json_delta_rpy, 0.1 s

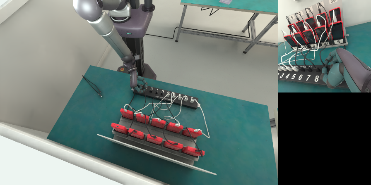R 435 271 54, 11 80 -59, 99 -15 -1, 0, tips 17 36 106, 19 55 108, 6 45 62, -11 43 55, -22 42 50. Base. Camera 796 372 754, -42 -18 -89, -28 96 -6

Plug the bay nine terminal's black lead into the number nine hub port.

{"arm": {"position": {"x": 0.0, "y": 0.0, "z": -1.1}, "rotation": {"roll": 0.0, "pitch": -0.3, "yaw": 0.2}}}
